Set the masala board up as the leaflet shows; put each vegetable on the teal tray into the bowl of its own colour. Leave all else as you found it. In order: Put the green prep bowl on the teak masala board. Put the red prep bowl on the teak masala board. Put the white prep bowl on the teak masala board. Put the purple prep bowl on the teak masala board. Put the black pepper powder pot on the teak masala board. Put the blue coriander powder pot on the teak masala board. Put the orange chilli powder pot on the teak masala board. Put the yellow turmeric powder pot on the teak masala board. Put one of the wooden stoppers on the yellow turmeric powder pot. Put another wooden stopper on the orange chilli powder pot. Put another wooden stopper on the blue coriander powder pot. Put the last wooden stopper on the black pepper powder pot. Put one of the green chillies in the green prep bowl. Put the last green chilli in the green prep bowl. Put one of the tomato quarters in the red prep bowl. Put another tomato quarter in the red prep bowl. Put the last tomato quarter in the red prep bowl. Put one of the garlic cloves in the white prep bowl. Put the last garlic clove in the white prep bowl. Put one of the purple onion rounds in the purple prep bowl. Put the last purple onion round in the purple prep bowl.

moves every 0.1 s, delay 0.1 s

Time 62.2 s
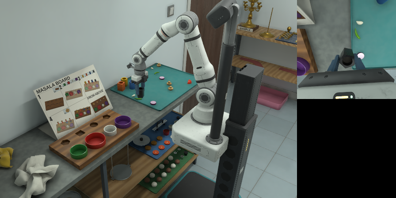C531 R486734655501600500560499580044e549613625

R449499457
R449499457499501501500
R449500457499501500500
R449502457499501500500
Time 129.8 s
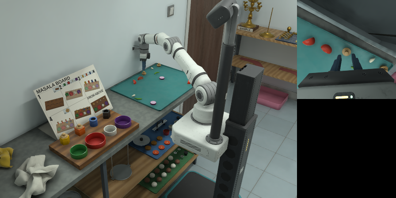C531 R493746768500600500513500599032e538668689

hold
hold
R500506500500499500500
R500513501
R500517501
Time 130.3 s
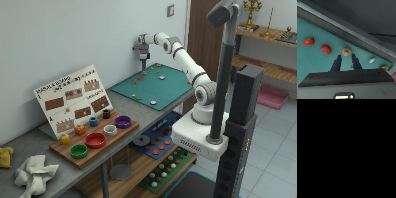C531 R493747768500600500512500599032e538668689

R500515500
R500512499
R500508500
R500504500
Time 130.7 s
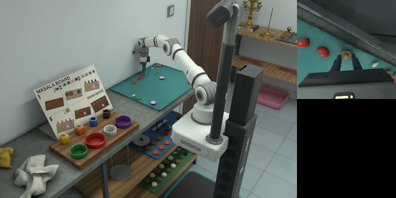C531 R493754768500600500512500599032e537671690

hold
hold
R500499500500500501477
hold
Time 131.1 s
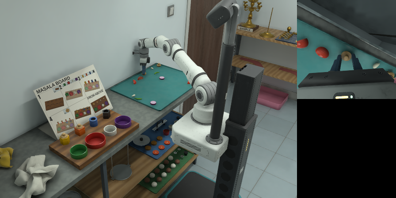C531 R493755768500600500512500599032e537671690

hold
hold
hold
hold
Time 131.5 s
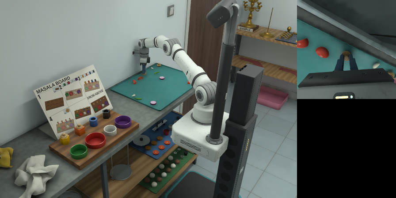C531 R493755768499600500512500599015e537671690

hold
R500500500500500500494
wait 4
R500494500
R500487499
R498479495
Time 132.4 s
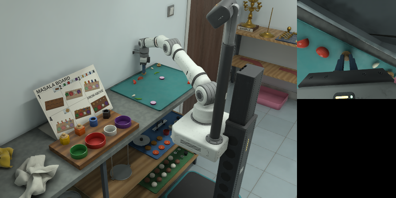C531 R493753769499600500512500599015e537671690

R495475487
R488472470
R482472453
R477477441
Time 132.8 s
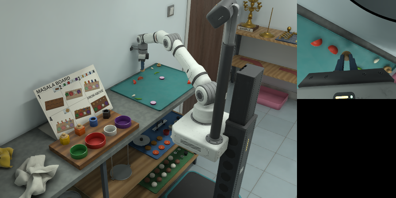C531 R490743760499600500512500599015e537661685

R475484437
R474490436
R474492435
R474493435
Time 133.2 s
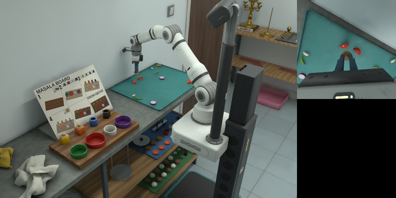C531 R479737733499600500512500599015e534643669

R474494436
R474495436
R474495435
R474494435
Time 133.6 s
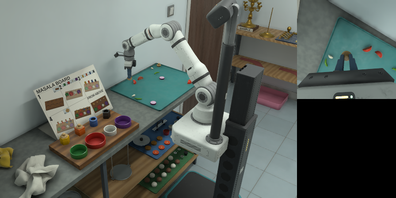C531 R468734706500600500512500599015e531633654

R474494435
R475494435
R474494435
R474494436
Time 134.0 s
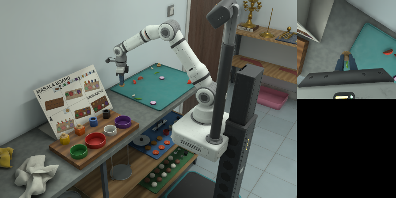C531 R457732678500600500512500599015e528628640

R474495436
R474495436
R474494435
R474494435
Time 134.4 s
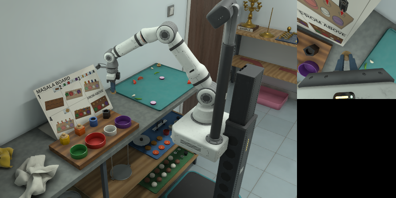C531 R446730651500600500512500599015e525626627

R474494435
R474496436
R474497436
R474499436
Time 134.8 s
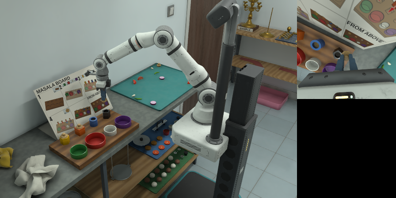C531 R434728623500600500512500599015e519628616

R476503438
R480509449
R485513463
R492513481
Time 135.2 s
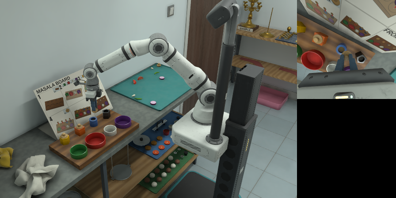C531 R425730599500600500512500599015e512634605

R497510493
R499505499
hold
hold
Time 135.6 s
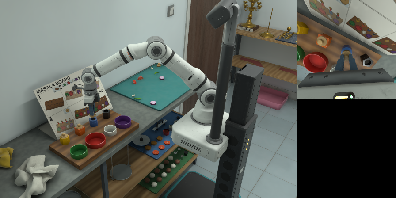C531 R423733596499600500512500599015e509638602

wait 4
R500501501
R500503500
R501505500
R501505500
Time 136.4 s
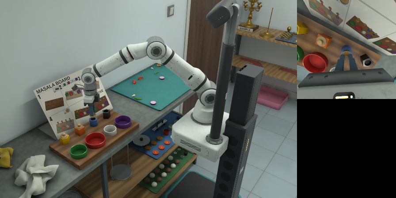C531 R423734596499600500512500599015e509638602

R500504500
R500504500
R500505500
R500506500
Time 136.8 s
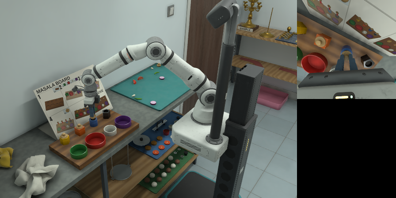C531 R424736596500600500512500599015e508638602

R500506500
R500505500
R500505500
R500505500
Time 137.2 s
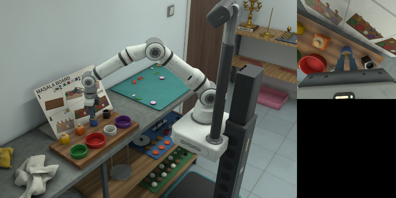C531 R423739596500600500512500599015e508639602

R500504500
hold
hold
R500501500500500500512
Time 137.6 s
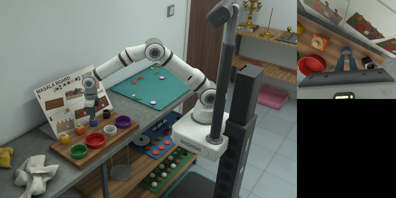C531 R423740596499600500512500599015e507640602

hold
hold
hold
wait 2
R501492500
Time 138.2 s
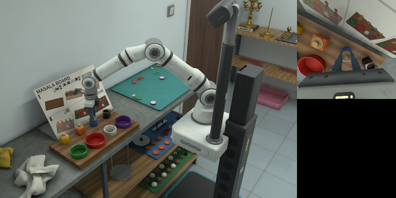C531 R423740596499600500512500599027e507640602

R501485502500500500505
R505480510
R510481521500502500500
R518485537500504501500
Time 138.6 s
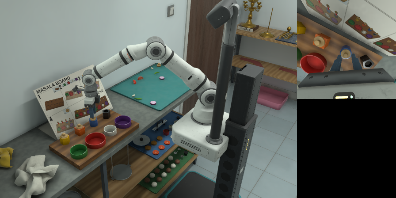C531 R424735598499600500512500599032e509637603

R524489551500505502500
R528494560500506502500
R530498562500507502500
R530501562501508502500
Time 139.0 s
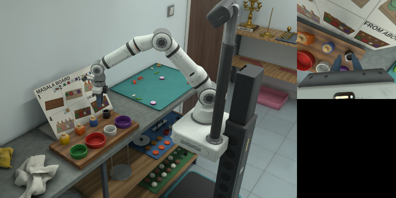C531 R434730618497600500519501598032e518629612

R529502562502508502500
R529502562502509503500
R529503562501509503500
R529502562501510503500
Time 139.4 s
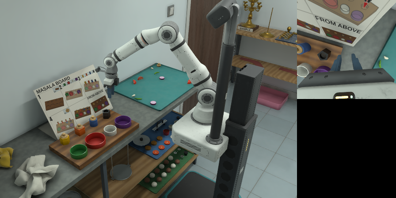C531 R446731644493600501530501595032e527624623

R529502563502510503500
R529502563503510503500
R529503563502511503500
R529503563502511503500
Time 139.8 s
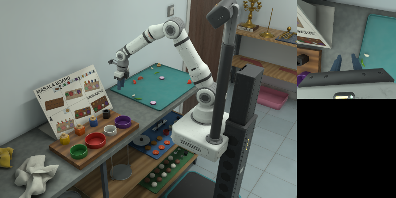C531 R459732671489599505544501590032e534621633

R529503563503511502500
R529502562503511502500
R529502562503511503500
R529502563503511503500
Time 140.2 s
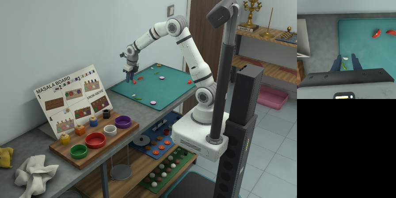C531 R471733697486599509558501582032e539623643

R530502563503511503500
R529502563503511502500
R529502564503511502500
R529503564503511502500
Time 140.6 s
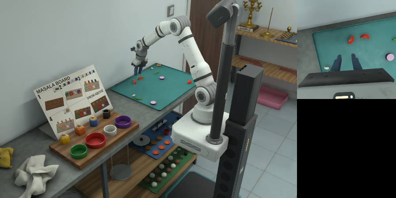C531 R484734724483597515570501571032e544626655

R530503563504511502500
R530502562504510502500
R529502563503509502500
R529502563503509502500
